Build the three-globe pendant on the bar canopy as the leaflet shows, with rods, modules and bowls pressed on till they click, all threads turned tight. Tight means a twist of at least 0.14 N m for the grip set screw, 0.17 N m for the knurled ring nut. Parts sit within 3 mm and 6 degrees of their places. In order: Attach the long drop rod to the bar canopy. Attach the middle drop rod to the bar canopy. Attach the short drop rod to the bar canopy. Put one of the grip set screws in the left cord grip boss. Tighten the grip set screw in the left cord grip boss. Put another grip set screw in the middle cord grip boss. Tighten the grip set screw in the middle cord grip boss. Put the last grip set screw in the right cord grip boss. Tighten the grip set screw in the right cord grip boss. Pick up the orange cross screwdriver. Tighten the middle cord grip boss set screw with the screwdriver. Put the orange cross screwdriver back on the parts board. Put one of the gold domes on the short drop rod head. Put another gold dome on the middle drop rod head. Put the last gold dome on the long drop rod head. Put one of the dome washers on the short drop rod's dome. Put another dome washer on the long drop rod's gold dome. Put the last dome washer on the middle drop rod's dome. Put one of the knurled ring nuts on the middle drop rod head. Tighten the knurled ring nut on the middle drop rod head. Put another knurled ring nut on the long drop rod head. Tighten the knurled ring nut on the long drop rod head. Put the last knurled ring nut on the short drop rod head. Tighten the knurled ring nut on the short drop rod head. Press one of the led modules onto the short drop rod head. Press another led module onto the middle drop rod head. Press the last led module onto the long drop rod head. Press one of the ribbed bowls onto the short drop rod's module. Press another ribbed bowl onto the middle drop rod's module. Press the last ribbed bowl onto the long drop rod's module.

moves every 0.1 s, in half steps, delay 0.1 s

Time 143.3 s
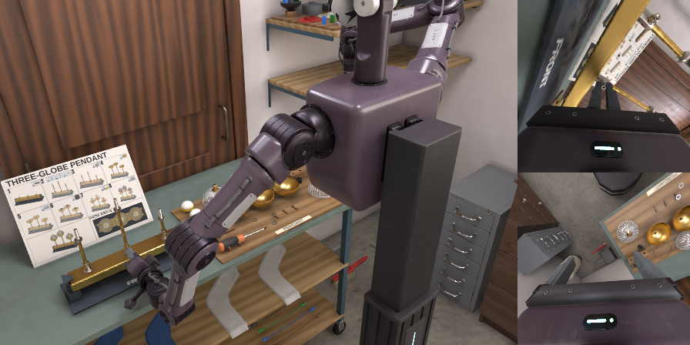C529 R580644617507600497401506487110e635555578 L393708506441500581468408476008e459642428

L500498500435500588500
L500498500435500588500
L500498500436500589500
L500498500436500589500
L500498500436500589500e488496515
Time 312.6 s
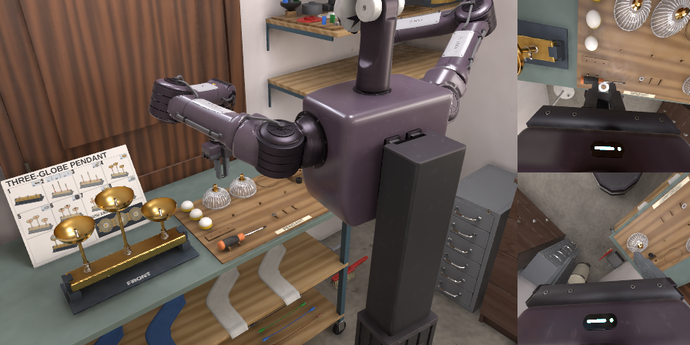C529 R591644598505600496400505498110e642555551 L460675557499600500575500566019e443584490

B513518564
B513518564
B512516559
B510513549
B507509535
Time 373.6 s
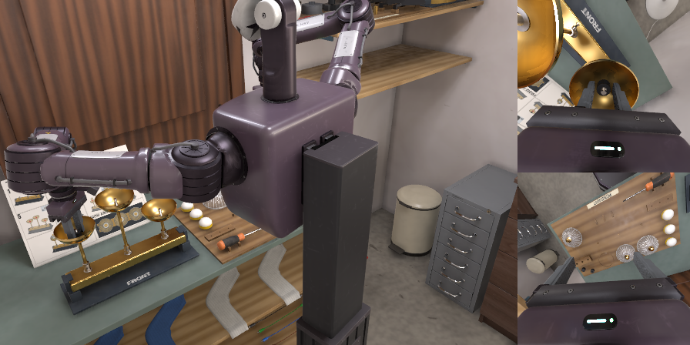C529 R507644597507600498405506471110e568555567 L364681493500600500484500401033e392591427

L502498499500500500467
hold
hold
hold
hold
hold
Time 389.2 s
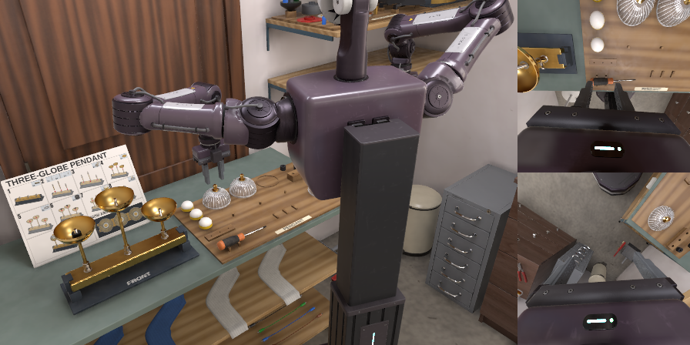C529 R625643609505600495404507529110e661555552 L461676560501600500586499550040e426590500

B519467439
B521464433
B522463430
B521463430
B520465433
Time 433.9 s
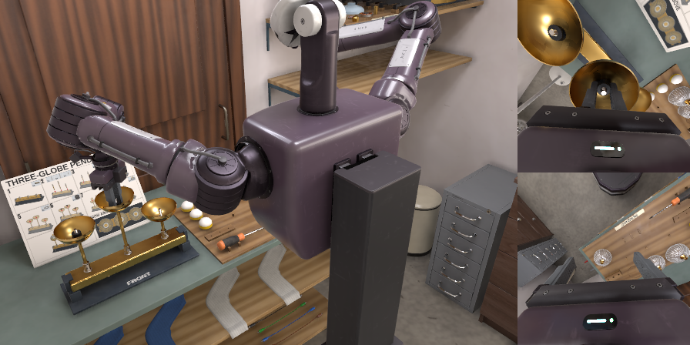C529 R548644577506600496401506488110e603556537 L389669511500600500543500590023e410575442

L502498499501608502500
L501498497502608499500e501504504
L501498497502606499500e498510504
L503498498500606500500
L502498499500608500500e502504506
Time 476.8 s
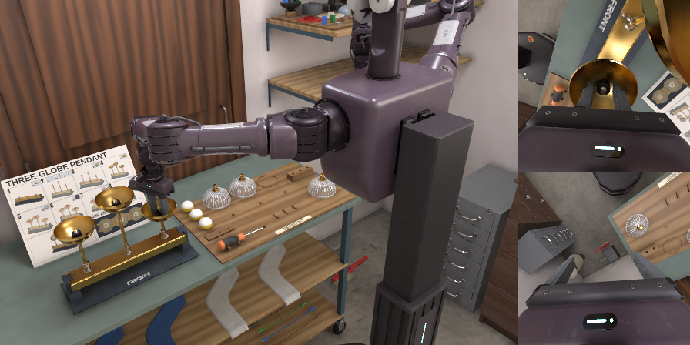C529 R591644625507600496401506488110e646555585 L414691529499600500408499540033e447599467

L503496501500394500500
L503498498500394500500e501498509
L502500496500392500500
L502496499500392500500e499500510
L503500498500394500500e499496510
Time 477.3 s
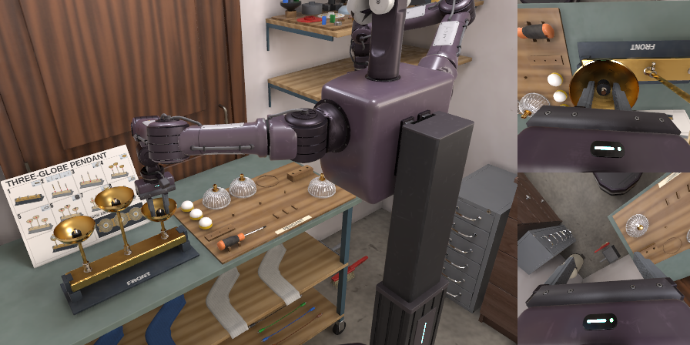C529 R591644625506600496401506488110e646556584 L414691529500600499426500433033e447599467

L503498501500400500500
L503498498500410500500
L501498497500434500500
L501498497500470500500
hold
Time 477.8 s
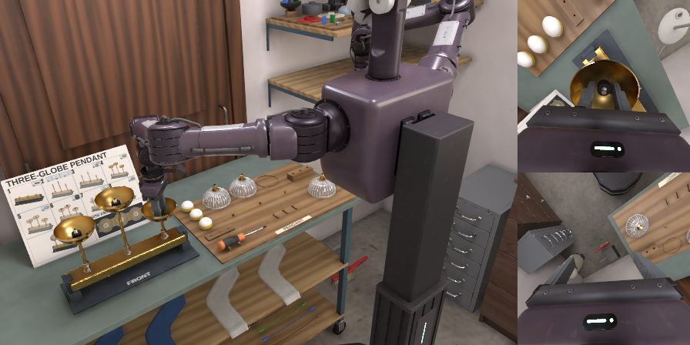C529 R591644625507600496401506488110e646556584 L414691529501600499495499400033e447600467

hold
L503498498500500500467
hold
hold
hold
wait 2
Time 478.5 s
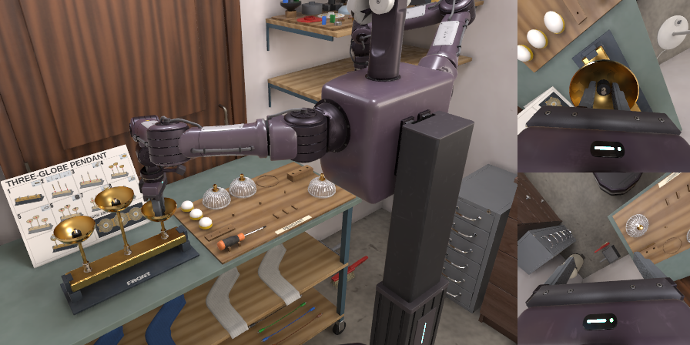C529 R591644625506600496401506488110e646556584 L414691529501600499496499400025e447600467

L502498499501506502500
L502500499501536502500e498490508
L502500499500570500500
L502500499500592500500
L502500499500604500500
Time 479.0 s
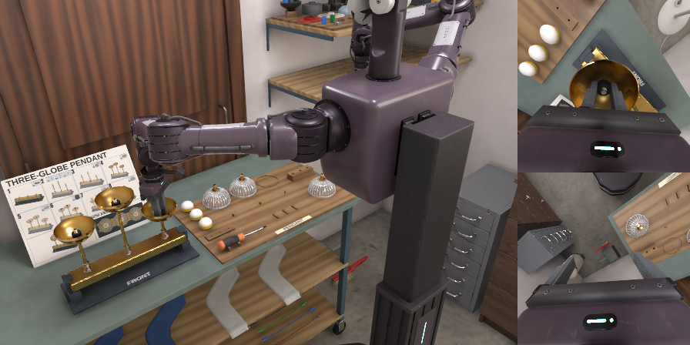C529 R591644624506600497401506488110e646556584 L414691529500600499468500405024e447599467

L502500499500606500500
L502500499500606500500e500482512
L502500499500608500500
L502500499500608500500
L502500499500608500500
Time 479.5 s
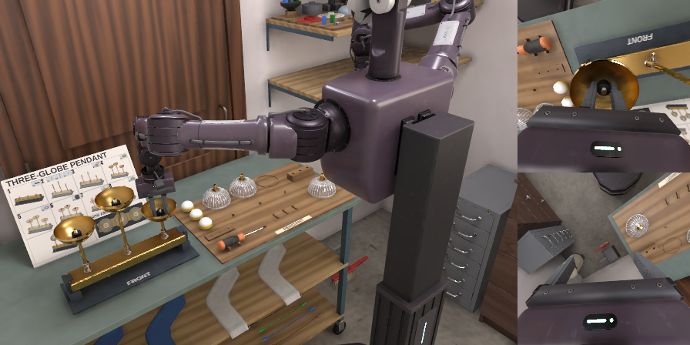C529 R591644625506600497401506488110e646555584 L414691529500600499403499477024e447595468

L502500499500608500500
L502500499500606500500e502482511
L502500499500606500500
L502500499500608500500e501496509
L502500499500608500500
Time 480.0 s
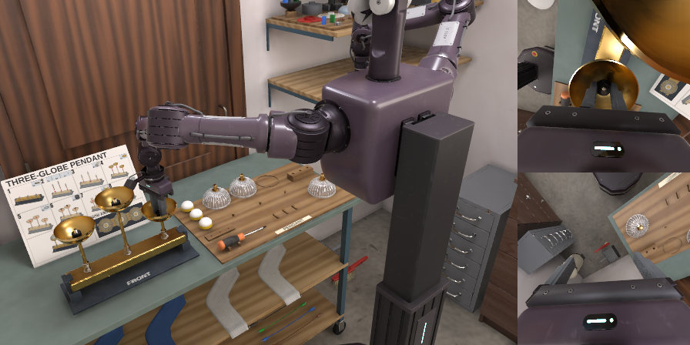C529 R591644625506600497401506488110e646556584 L414691529499600500439499579024e447591469

L502500499500606500500e500504507
L502500499500606500500
L502500499500608500500e499508506
L503500498500608500500
L503500498500606500500e500504507
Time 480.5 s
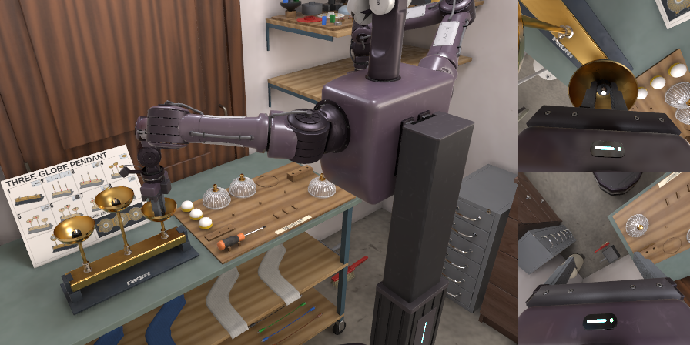C529 R591644625506600497401506488110e646556584 L414691529499600501527500596024e447592469

L502500499500606500500
L502500499500608500500e500504507
L503500498500608500500
L503500498500606500500e500504507
L502500499500606500500
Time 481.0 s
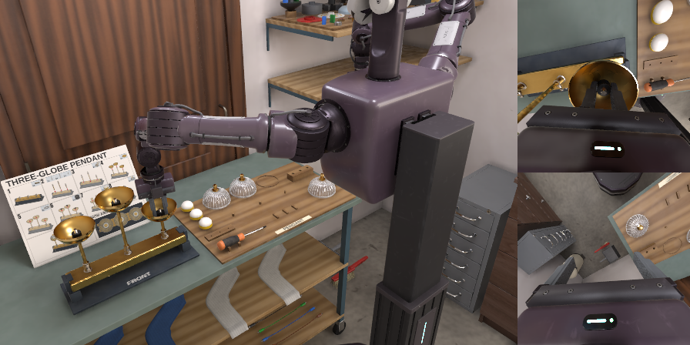C529 R591644625506600496401506488110e646556584 L414691529500600501597499526024e447591469

L502500499500596500500
L502500499500580500510e500502507
L501500497500548500500
hold
hold
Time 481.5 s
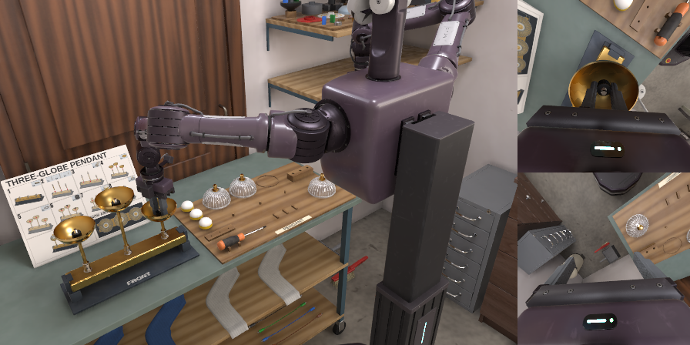C529 R591644625506600496401506488110e646556584 L414691529501600500586499450024e447592469

hold
L503496498
L503496498500494500500
L502498499500464500500
L502498499500430500500
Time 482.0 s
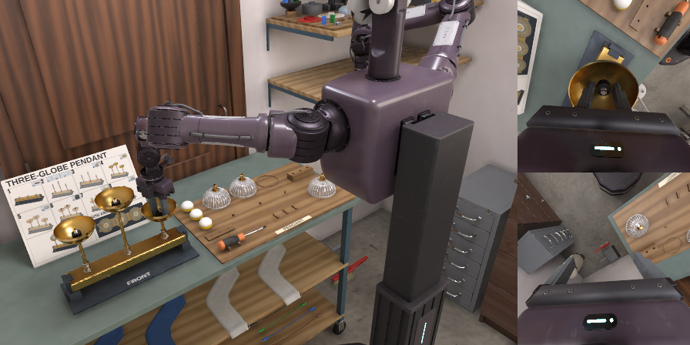C529 R591644625506600497401506488110e646556584 L414691529501600500589499454034e447592469

L501498497500408500500
L502500499500398500500
L503500498500394500500
L503498498500392500500
L501498497498392501500
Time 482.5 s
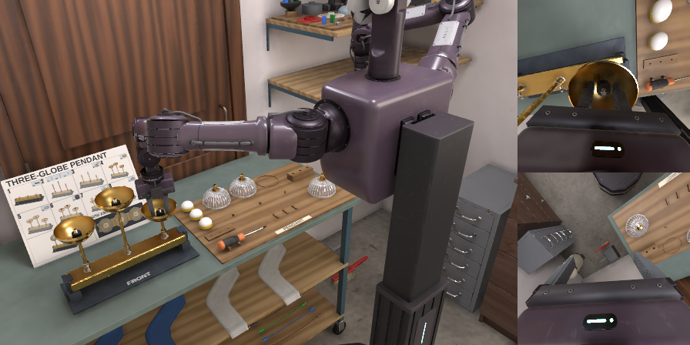C529 R591644625507600496401506488110e646556584 L414691529501600501590499544034e447596467

L502498499498394501500
L502498499500394500500
L502498499501392502500e499508503
L503498498500392500500
L503498498500394500500e500504507
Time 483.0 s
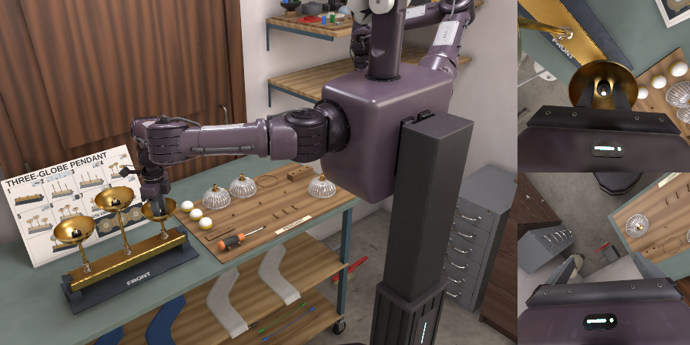C529 R591644625507600496401506488110e646556584 L414691529500600501508499600034e447599466

L502500496500392500500e497498509
L502498499500392500500
L502498499500394500500e498498511
L502500499498394501500
L502496499500392500500e498498511
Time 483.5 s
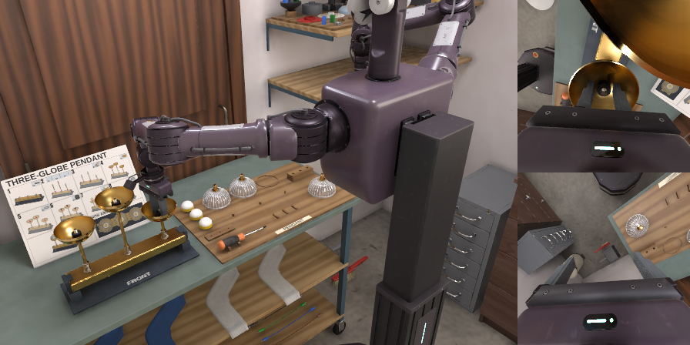C529 R591644625507600496401506488110e646556584 L414691529499600500419500558034e447599466

L503498498500392500500
L503498498500394500500e499498510
L503500498500394500500e498496511
L502498499500392500500
L502498499500392500500e499500510
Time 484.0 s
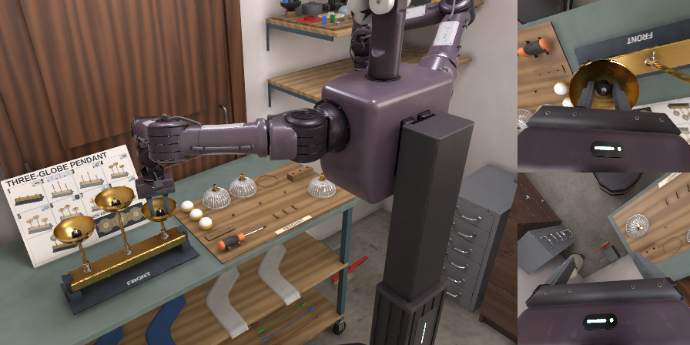C529 R591644625507600496401506488110e646556584 L414691529500600500409500460034e447599467

L502498499500392500500
L503498501500396500500e501506509
L502500496500404500500
L502498496500420500500
L502498496500452500500
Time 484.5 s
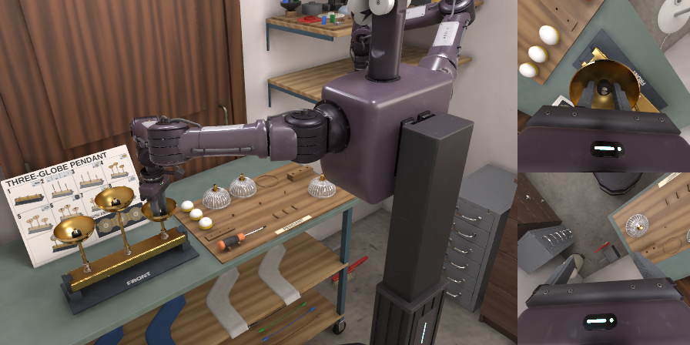C529 R591644625506600496401506488110e646556584 L414691529501600500482500402034e447600467

hold
hold
hold
L502498499500500500466
hold
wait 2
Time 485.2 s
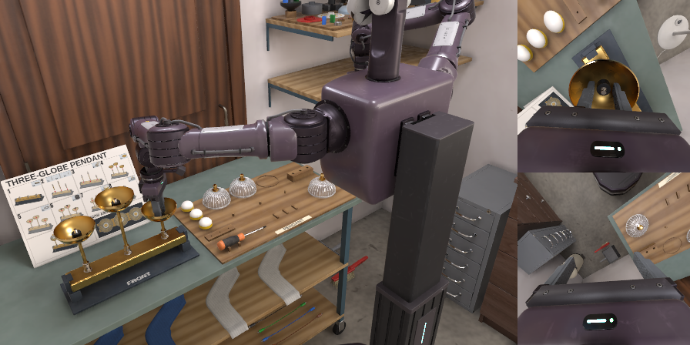C529 R591644625507600496401506488110e646556584 L414691529501600499496500400034e447601467

hold
hold
L503498498500520500500
L503498498500554500500
L503498498500582500500e500486512
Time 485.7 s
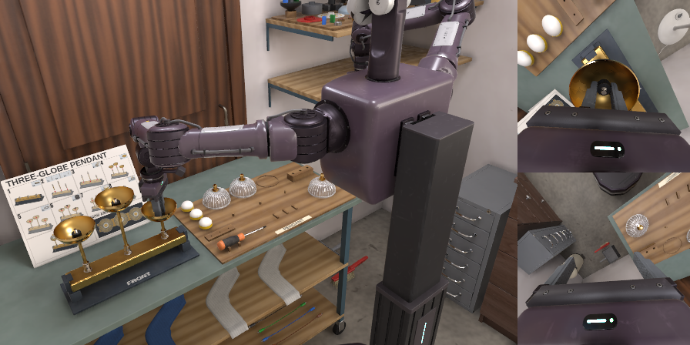C529 R591644625507600496401506488110e646556584 L414691529501600499476500403024e447601467

L503500498500598500500
L503500498500604500500
L503500498500608500500
L502500496500608500500
L502500496500608500500e501484509
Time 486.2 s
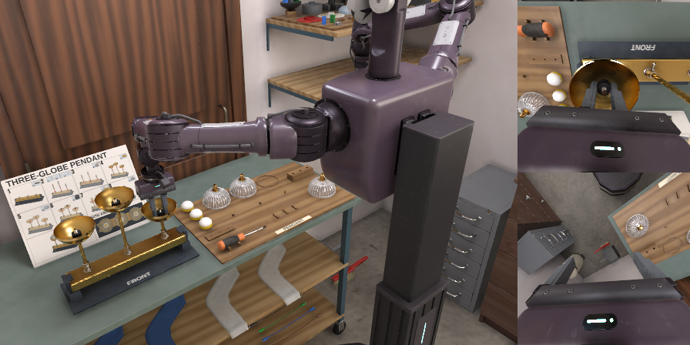C529 R591644625507600496401506488110e646556584 L414691529500600499409499458024e447598467

L502500496500606500500
L501500497500606500500
L501500497500608500500
L501500497500608500500e502484513
L501500497500606500500
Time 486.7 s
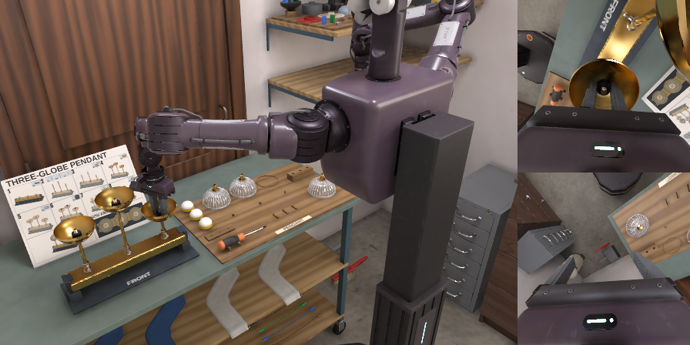C529 R591644625506600496401506488110e646556584 L414691529499600500418499557024e447594468

L501500497500606500500
L501500497500608500500
L501500497500608500500e500502507
L501500497500606500500
L501500497500608500500e500506507
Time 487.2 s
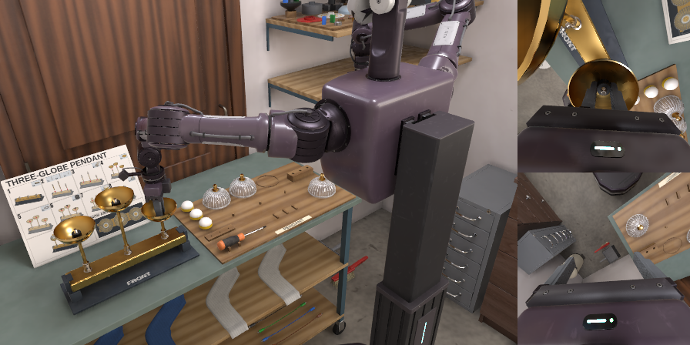C529 R591644625506600496401506488110e646556584 L414691529500600501506499600024e447591469

L502500499500608500500
L502500499500606500500
L502500499500608500500e500502507
L502500499500608500500
L502500499500608500500e499508506
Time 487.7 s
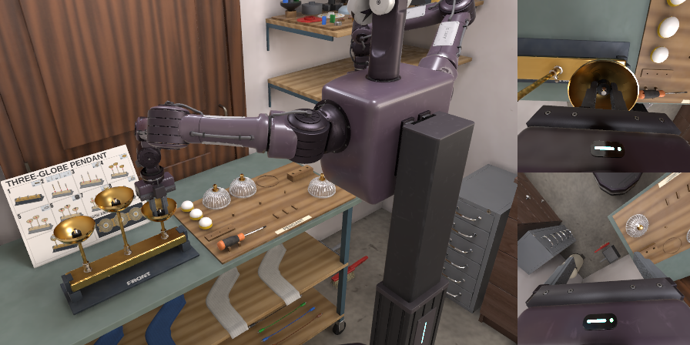C529 R591644625506600497401506488110e646556584 L414691529500600500589499546023e447591469

L502498499500608500500
L502498499502602499500e500506507
L502498499502592499500
L502498499500568500500
L502498499500534500500
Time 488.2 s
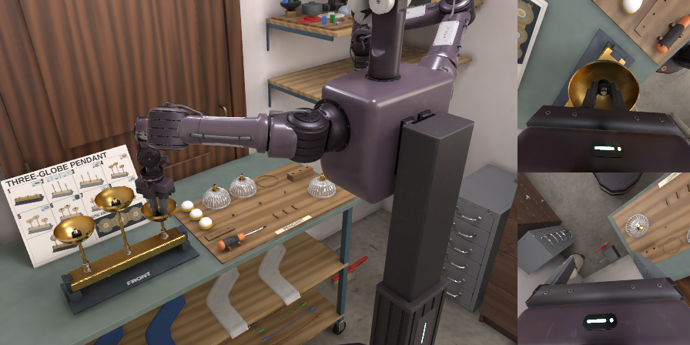C529 R591644625506600496401506488110e646556584 L414691529501600500591499458023e447592469

hold
hold
L502498499500504500510
hold
hold
hold
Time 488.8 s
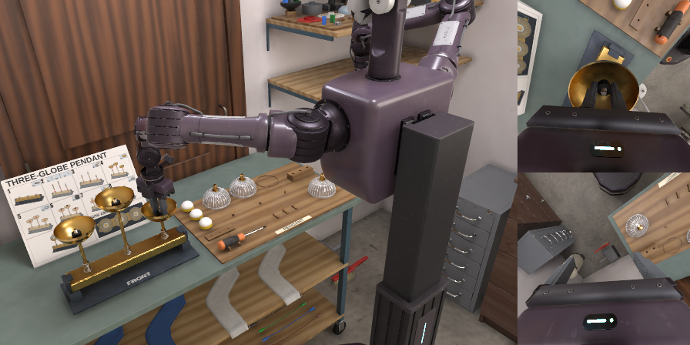C529 R591644625506600496401506488110e646556584 L414691529501600500587499450023e447592469

hold
hold
hold
hold
L502478496
L502456496
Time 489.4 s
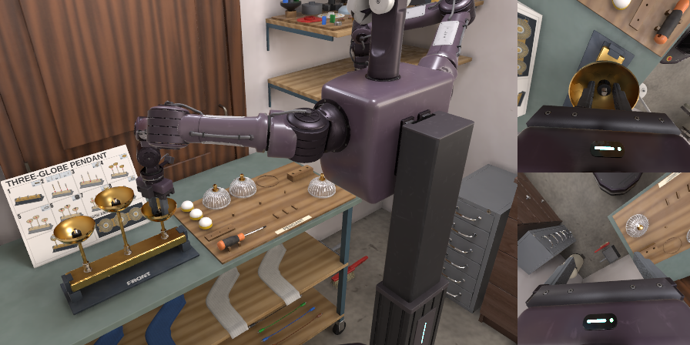C529 R591644625507600496401506488110e646556584 L414691529501600500586499449033e447591469

L504436499
L508424505500498500529
L526434526500488500500
L547462550500478500500
L557498565500474500500
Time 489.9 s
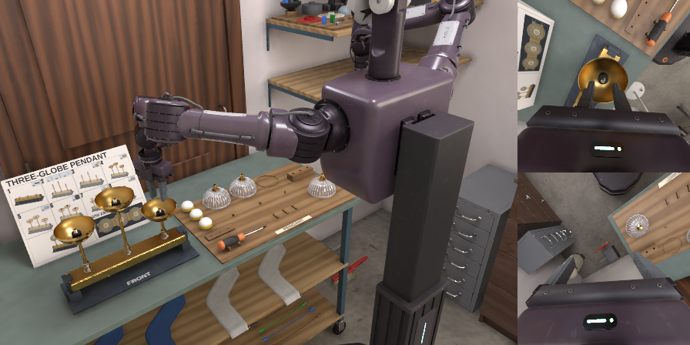C529 R591644624507600497401506488110e646556584 L417675532501600501588500453033e448586467

L557532565498474501500
L557552561498474501500
L554560558500476500500
L548568552502478499500e512532566
L545574547503480501500e513532561
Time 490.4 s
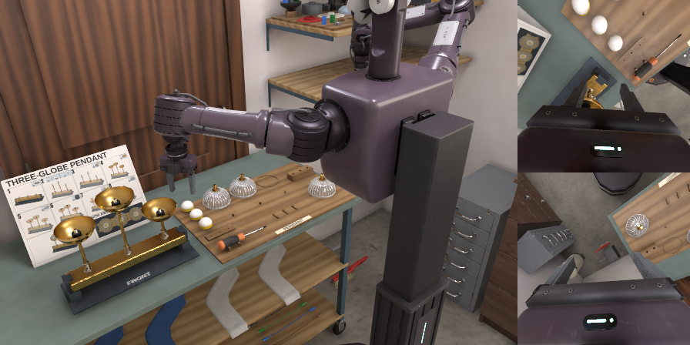C529 R591644625507600496401506488110e646556584 L432684550500600499597500476062e449590482

L540578543501482502500e516542561
L534582537500484500500
L526578526500488500500
L516568518503492501500
L509552506
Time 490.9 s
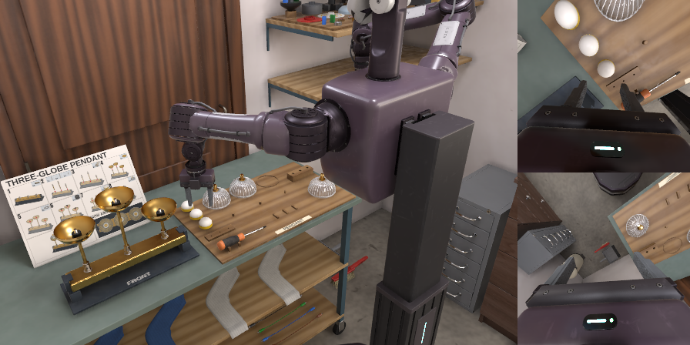C529 R591644625506600496401506488110e646556584 L442708562500600499600500493062e454604498

L504534499
L501516497
L501504497500500500500
hold
hold
